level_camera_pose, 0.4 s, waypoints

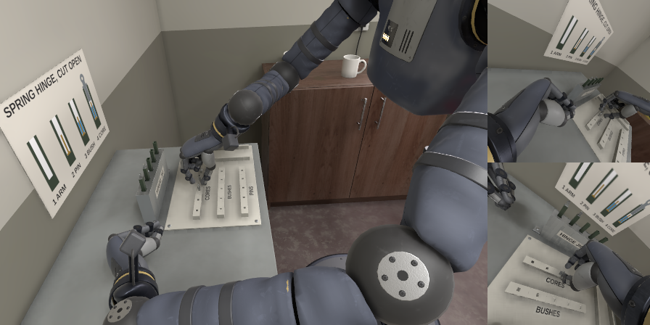R -127 455 573, -8 100 1, -99 -8 8, 4, tips 15 33 124, 15 61 125, 6 44 74, -10 40 66, -21 39 59. L -185 430 395, 31 34 89, 94 0 -33, 0, tips 13 -39 123, 21 -48 125, 4 -49 125, -12 -51 122, -28 -53 110. Base. Camera 499, -2 58 81, 100 3 0
R468614393492600501401492508004t500500500i500500500m500500500r500500500l500500500 L454608349531534589594500467000t500500500i500500500m500500500r500500500l500500500 B500500500

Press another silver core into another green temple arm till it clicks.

R468616393491600501401491508004t499500500 Lt501497499i501497500m500500499
